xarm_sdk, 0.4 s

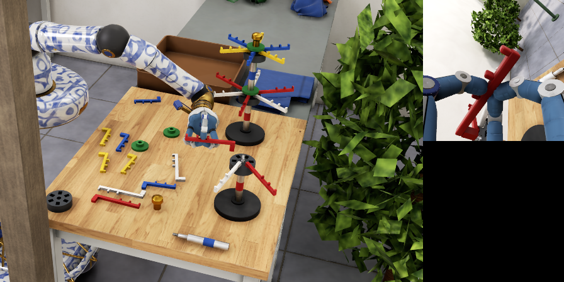R 705 -193 213, 29 -96 -4, -7 2 -100, 6, tips 0 -16 132, 5 6 131, -7 6 130. Base. Camera 1036 -1544 1132, -19 82 -55, 96 27 7
arm.set_servo_cartesian([704.8, -192.7, 213.3, -92.5, -3.3, -163.0])
arm.set_gripper_position(34)
arm.move_thumb(0.0, -15.8, 131.9)
arm.move_index(5.0, 6.0, 130.9)
arm.move_middle(-6.7, 6.1, 130.5)
base.move(0.0, 0.0, 0.0)

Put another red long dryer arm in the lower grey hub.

arm.set_servo_cartesian([708.3, -198.6, 198.3, -91.8, -1.6, -165.1])
arm.set_gripper_position(0)
arm.move_thumb(0.0, -4.6, 124.3)
arm.move_index(-6.9, -3.4, 119.8)
arm.move_middle(3.4, -2.2, 121.3)
